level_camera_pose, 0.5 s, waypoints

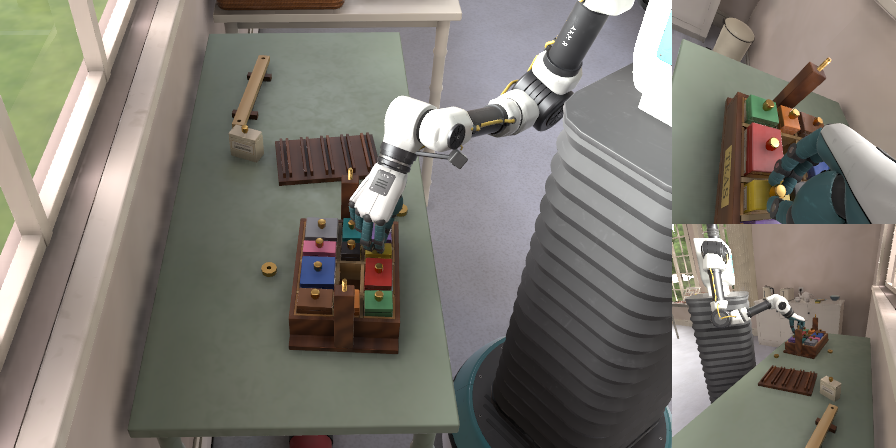R 77 938 913, -5 100 -4, -51 -6 -86, 7, tips 15 34 124, 24 57 125, 6 56 126, -10 42 58, -22 41 53. Base. Camera 1030, 0 70 71, 100 0 0
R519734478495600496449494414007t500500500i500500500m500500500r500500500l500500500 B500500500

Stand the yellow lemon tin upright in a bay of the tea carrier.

R519734478496600496448495415023t500494500i500509500m500510499r500500502l500499504
